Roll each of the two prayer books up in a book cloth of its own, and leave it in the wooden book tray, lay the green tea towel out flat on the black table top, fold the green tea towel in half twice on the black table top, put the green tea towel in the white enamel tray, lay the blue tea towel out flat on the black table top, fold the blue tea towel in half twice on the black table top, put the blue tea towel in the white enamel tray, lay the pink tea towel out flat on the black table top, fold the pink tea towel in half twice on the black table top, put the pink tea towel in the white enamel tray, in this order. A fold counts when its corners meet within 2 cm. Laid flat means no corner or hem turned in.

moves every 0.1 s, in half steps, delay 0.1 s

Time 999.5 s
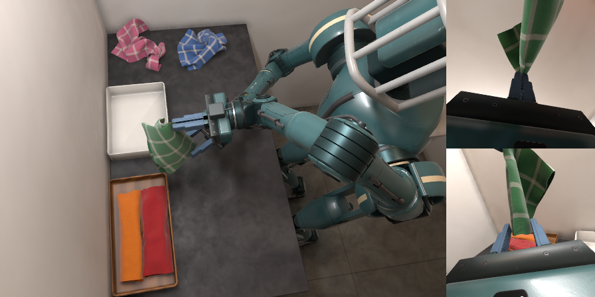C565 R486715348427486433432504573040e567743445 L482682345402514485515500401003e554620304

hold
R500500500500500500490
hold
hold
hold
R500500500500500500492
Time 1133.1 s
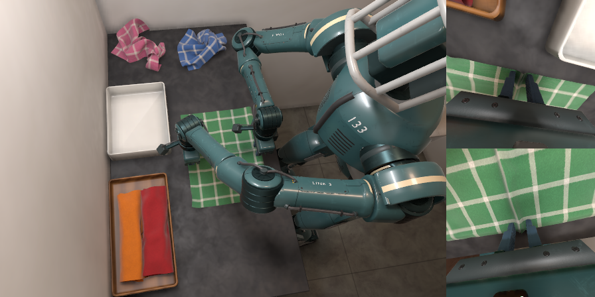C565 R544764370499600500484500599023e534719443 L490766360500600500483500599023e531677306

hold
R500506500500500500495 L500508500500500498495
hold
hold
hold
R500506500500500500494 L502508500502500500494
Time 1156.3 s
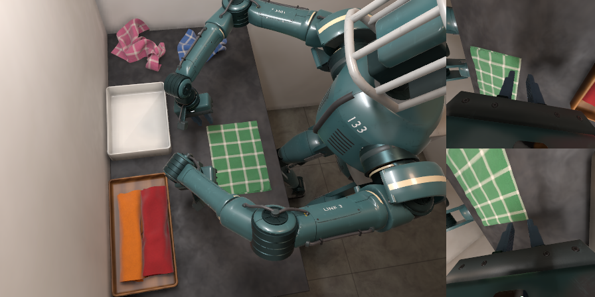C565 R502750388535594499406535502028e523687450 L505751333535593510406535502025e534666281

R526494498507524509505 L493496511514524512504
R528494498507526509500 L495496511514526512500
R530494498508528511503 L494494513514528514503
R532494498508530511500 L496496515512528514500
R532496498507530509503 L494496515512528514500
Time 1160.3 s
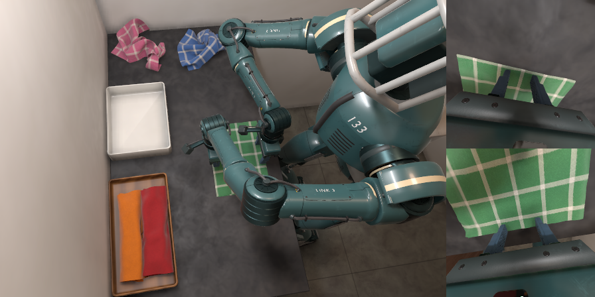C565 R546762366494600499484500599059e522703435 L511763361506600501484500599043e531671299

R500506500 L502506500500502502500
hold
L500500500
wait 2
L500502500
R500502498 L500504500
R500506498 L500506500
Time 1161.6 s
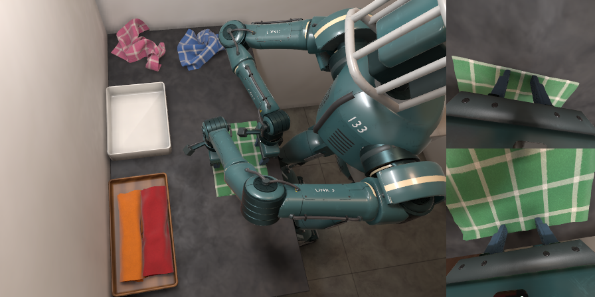C565 R546764365493600499484500599059e522703435 L511765360505600501485500599043e531673299

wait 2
L502508500500500500497
L502508500500500500497
L502506500500500500497
hold
L502508500500500498497
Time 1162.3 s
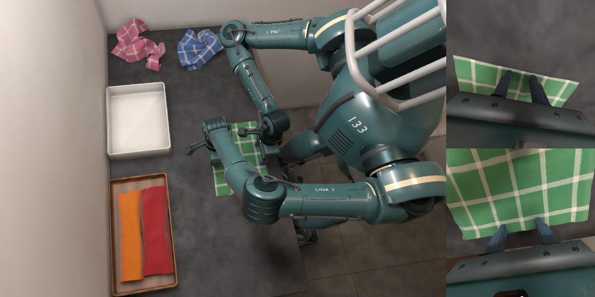C565 R546764365494600499484500599059e522704435 L511765361504600501485500599038e531672299

hold
hold
hold
R500508500 L500506498500500500493
hold
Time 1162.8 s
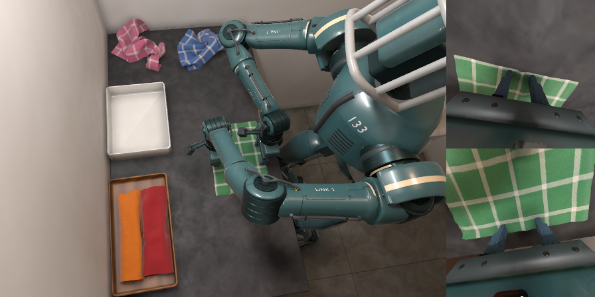C565 R546764365493600499484500599059e522704435 L511765361505600501485500599029e531672299

R500506500 L502508498
hold
L500508500500500498494
hold
hold
L502506498500500500500
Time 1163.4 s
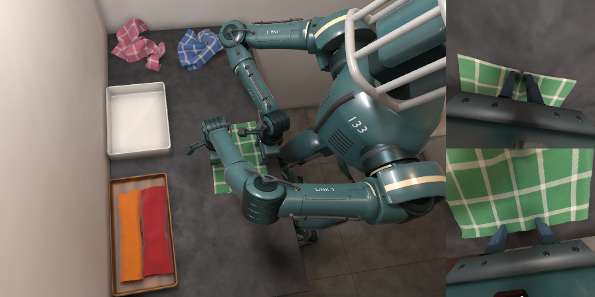C565 R546764365494600499484500599059e522704435 L511765361505600501485500599023e531673299

L502508498500500500495
hold
hold
hold
L500506500500500500493
hold
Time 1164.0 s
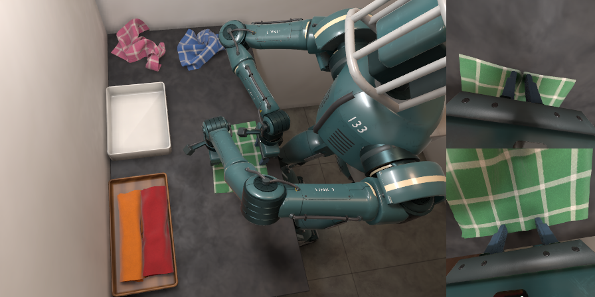C565 R546764365494600499484500599059e522704435 L511765361505600501485500599013e531672299

L502508498
hold
L500508498500500498494
L500508500500500498494
L502508500
hold
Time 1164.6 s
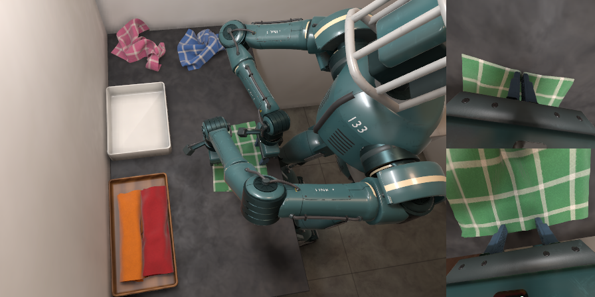C565 R546764365494600499484500599059e522704435 L511765361505600501485500599005e531673299

hold
hold
hold
hold
hold
L502506500
hold
L502508500
hold
hold
hold
R500508502
hold
R500506500
hold
hold
hold
hold
hold
R500508502
hold
R500506500
hold
hold
hold
hold
hold
hold
R500508502
hold
R500506500
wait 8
R500508502
hold
R500506500
hold
hold
hold
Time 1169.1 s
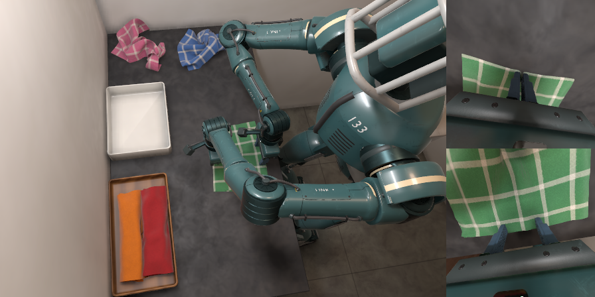C565 R546764365494600499484500599059e522704435 L511765361505600501485500599005e531673299

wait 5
L502504500
L502498500
L502492500
L502486500
L502482500
L500480500
L500480500
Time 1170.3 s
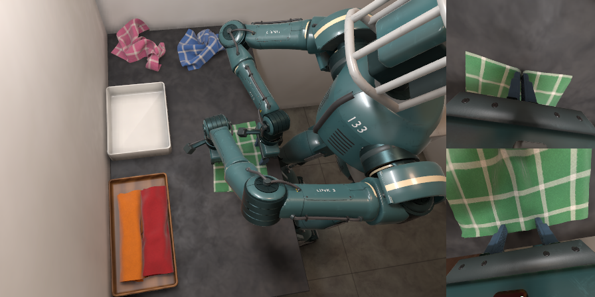C565 R546764365494600499484500599059e522704435 L511761361505600501485500599005e531670298

L502482500
L502482500
L500484500
L500488500
L500492500
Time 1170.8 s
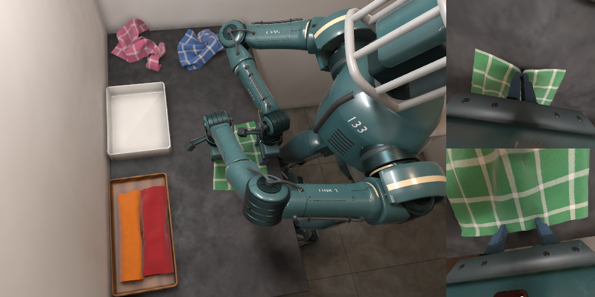C565 R546764365494600499484500599059e522704435 L512757361505600501485500599005e531667297

L500496500
L500498500
hold
hold
L500498500
L500496500
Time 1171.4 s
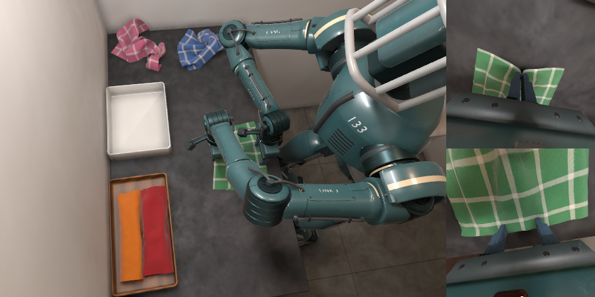C565 R546764365494600499484500599059e522704435 L512756361505600501485500599005e531667297

L500494500
L500494500
L500496500
L500496500
hold
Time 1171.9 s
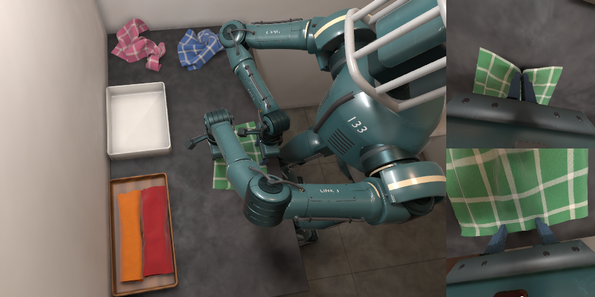C565 R546764365494600499484500599059e522704435 L512755361505600501485500599005e532666297

hold
hold
R500508500500500498496
hold
R500506502
hold
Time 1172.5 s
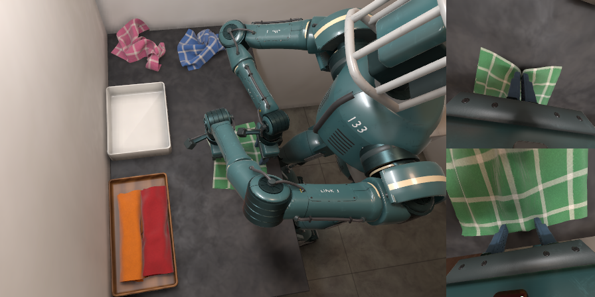C565 R546764365494600499484500599055e522704435 L512755361505600501485500599005e532666297

R500506502500500500494
hold
R500508500
hold
R500506502500500500495
hold
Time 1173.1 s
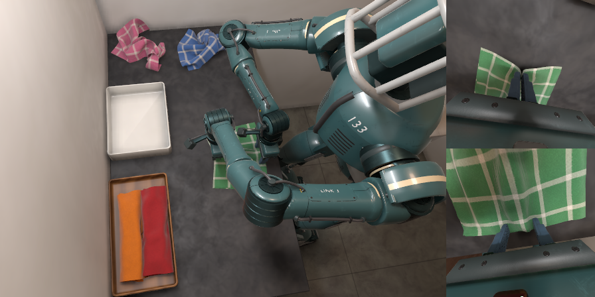C565 R546764365494600499484500599045e522704435 L512755361505600501485500599005e532666297

hold
R500508500
R500508500500502500495
L500500500
R500506502
hold
R500508502500500500494
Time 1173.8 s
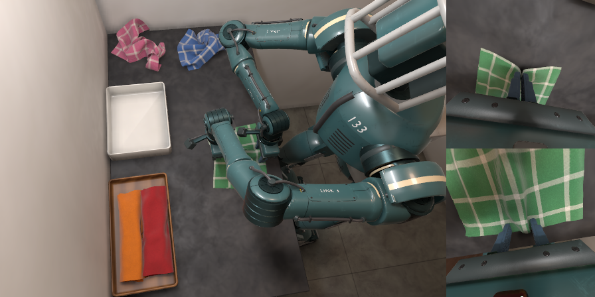C565 R546764365494600499484500599040e522704435 L512755361505600501485500599005e532666297

hold
hold
R500506500
hold
hold
R500506502500500500495
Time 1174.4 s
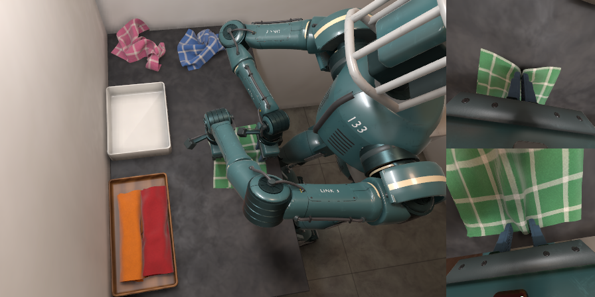C565 R546764365494600499484500599034e522704435 L512755361505600501485500599005e532666297

hold
R500508500
hold
R500508500500500500494
R500506500
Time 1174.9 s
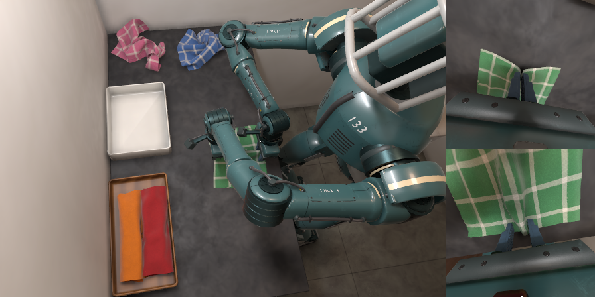C565 R546764365494600499484500599026e522704435 L512755361505600501485500599005e532666297

R500506502500500500495
hold
R500508502
hold
hold
R500508502502500500496
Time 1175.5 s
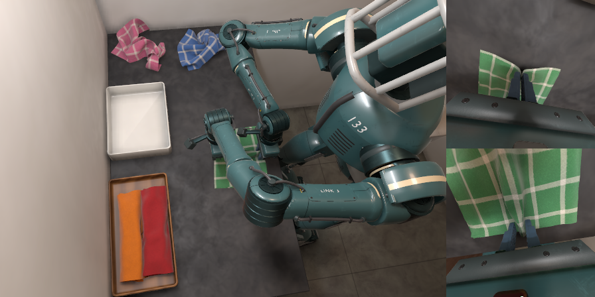C565 R546764365494600499484500599020e522704436 L512755361505600501485500599005e532666297

hold
R500506500
hold
R500508500500500500496
hold
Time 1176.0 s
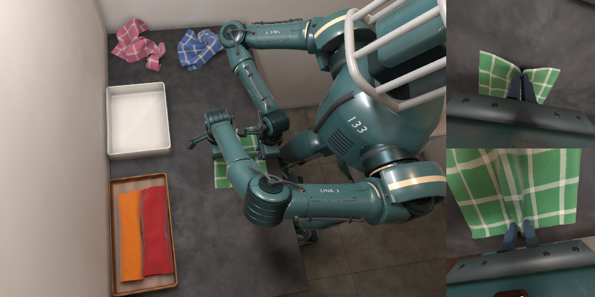C565 R546764365494600499484500599013e522704435 L512755361505600501485500599005e532666297

R500506502
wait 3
R500504502
hold
R500502502
R500502502500500500493
R500504500500500500493
R500502500500500500494
hold
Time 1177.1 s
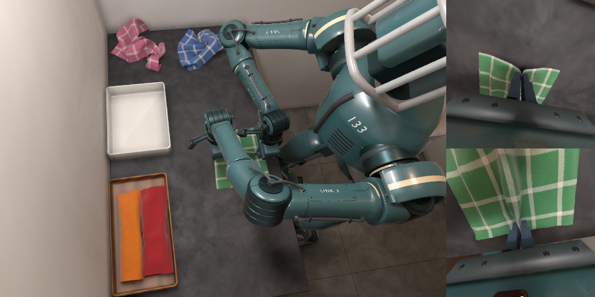C565 R546764365494600499484500599005e522704435 L512755361505600501485500599005e532666297

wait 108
R500502500500500500504
hold
hold
hold
hold
hold
R500502500500500500495
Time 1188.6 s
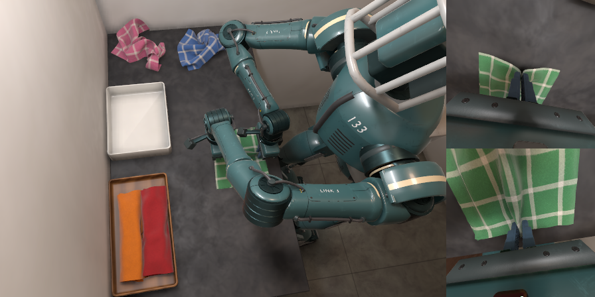C565 R546764365494600499484500599009e522704435 L512755361505600501485500599005e532666297

hold
hold
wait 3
R500496502500502500500 L500498500
R500488502502504500500 L500496500500502500500
R502480500502504500500 L500492500
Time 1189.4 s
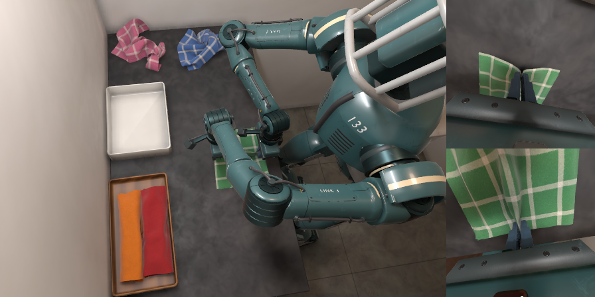C565 R546763366494600499485500599004e522703435 L512754361505600501485500599005e532665297

R502476500 L498490500
R500472500 L498490500
R500470500 L500490500
R502472500 L500488500
R502474500500498500500 L500486498500498502500
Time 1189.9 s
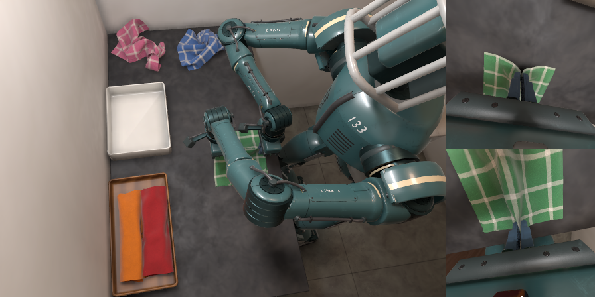C565 R547756366494600500486500599004e521700435 L512752361505600501485500599005e532664296

R500474502 L500484498
R498472502 L498482500
R498472500 L498480500
R498470500500498500500 L498476498500498498500
R496468501 L495474497
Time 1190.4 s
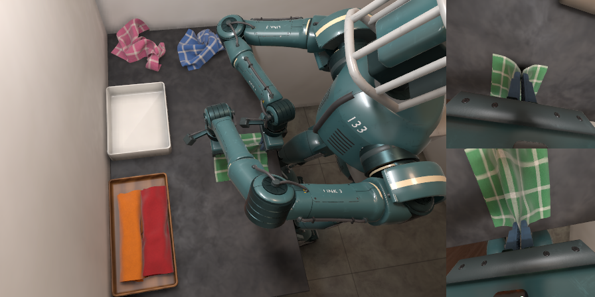C565 R547748366494600499485500599004e520697434 L512746360505600501484500599005e533661295

R496468501500498500500 L495474497500498500500
R496468501e492472501 L496474499
R496468501500498500500e494474499 L496474501500498500500
R496470501500496500500 L496476499500496500500
R496474501 L497480496
